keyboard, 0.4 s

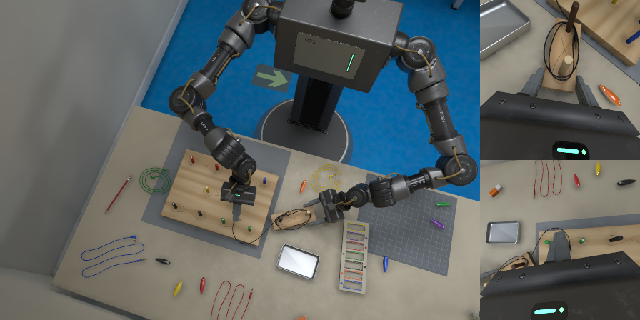R -50 1336 309, -11 77 -63, -99 0 17, 0. L 217 1459 346, -73 67 -16, -21 0 98, 60. Camera 1480, -3 93 36, 100 3 0

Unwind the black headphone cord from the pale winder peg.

R> a5 f26 w7 i9 e3 l2 z18 L> x10
